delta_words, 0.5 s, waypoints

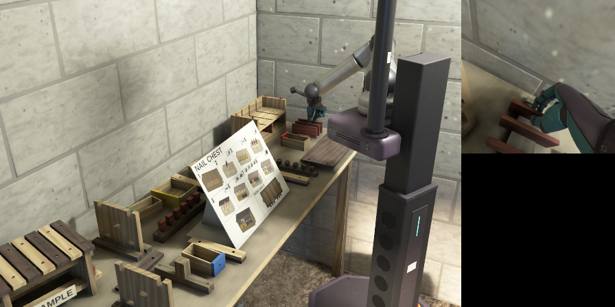R 351 872 2177, -14 98 17, 52 -7 85, 11, tips 15 34 125, 24 60 126, 6 60 125, -10 40 66, -21 39 59. Base. Camera 930, -1 43 90, 100 3 0

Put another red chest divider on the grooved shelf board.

R right 0 close 11t501508499i499493500m500496500r500500499l500500500 B500500500
